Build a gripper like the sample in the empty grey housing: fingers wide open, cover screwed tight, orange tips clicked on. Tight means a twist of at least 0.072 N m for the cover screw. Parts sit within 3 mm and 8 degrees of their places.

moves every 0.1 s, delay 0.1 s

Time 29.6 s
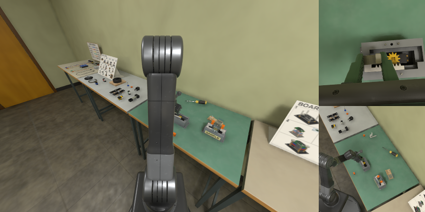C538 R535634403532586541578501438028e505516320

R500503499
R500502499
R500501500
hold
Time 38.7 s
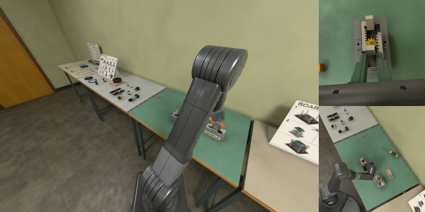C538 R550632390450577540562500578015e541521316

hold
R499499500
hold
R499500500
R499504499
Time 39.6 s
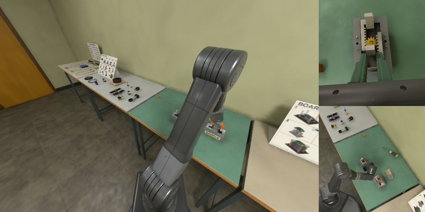C538 R549634390450577540562500578015e542522317

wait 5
R499499499
hold
hold
R499501499
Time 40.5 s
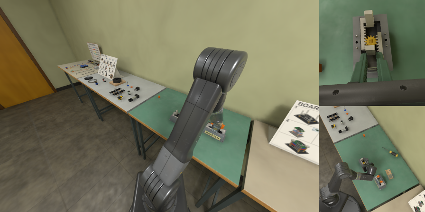C538 R550636390450577540563500578015e543522317

R499503499500500500511
R499503499
hold
hold
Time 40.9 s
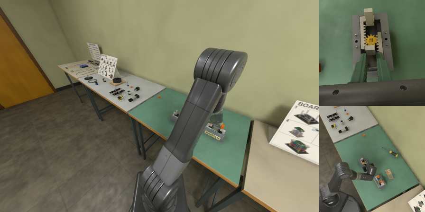C538 R550637389450577540563500578015e543523318

hold
hold
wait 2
R499485499
R500471500500502499500
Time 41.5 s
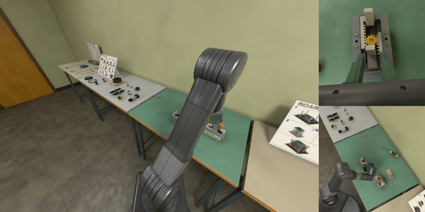C538 R550637389450577540563500578026e543523318

R505465502503513497500
R512468505506524496540
R519474506507531496540
R526482507506536497540
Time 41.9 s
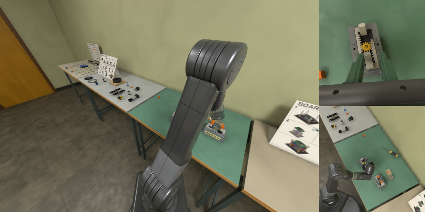C538 R552624391462577551576495565026e534516309

R530488507505538498540
R532491506505538499540
R534495505503538499540
R535498504502539500530
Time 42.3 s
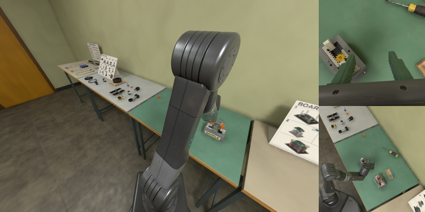C538 R565617394497572569598489515067e525513303

R534500503501539501500
R532503501500539502500
R531504501501538502500
R531504501503537501500
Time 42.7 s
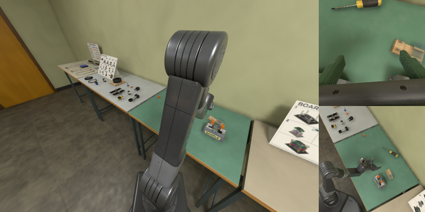C538 R580617395534572560591492458097e522513307

R531505501504537499500
R531506501503538499500
R530509500502539500500
R527512498502539501500
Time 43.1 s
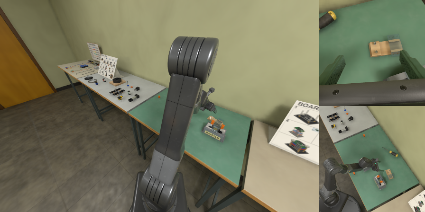C538 R594620396562570536554496416097e524517318

R524514497502538502500
R522515497502538502500
R520516497502538503500
R519517498503538505500
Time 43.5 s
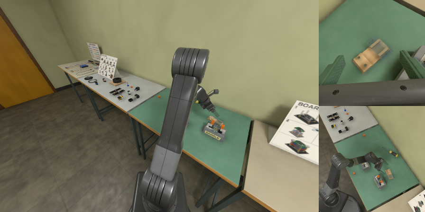C538 R605625395570571500500500400097e528526335

R517519498503538506500
R514520498503537507500
R511519498503533507500
R508516499503527506500
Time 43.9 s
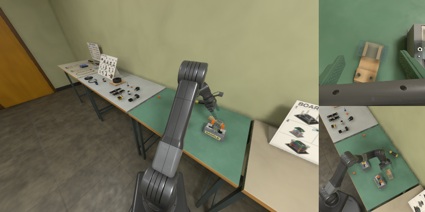C538 R613634394553578467445502416097e537540350

R504510499502516504500
hold
hold
hold
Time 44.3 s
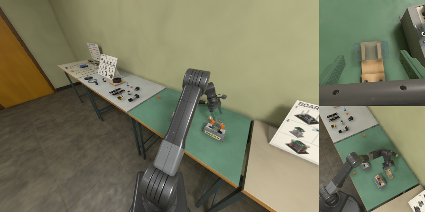C538 R615639394538582457425499433097e543548355

hold
R500499499
R500499499
R500499499
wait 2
R503506495500501500500
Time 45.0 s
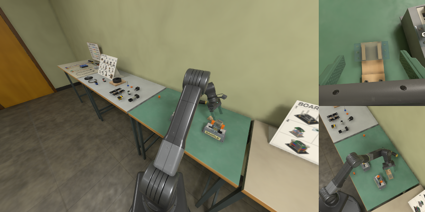C538 R616639394538582457426500433097e543548355

R507512492
R508514491
R506512492
R504511493
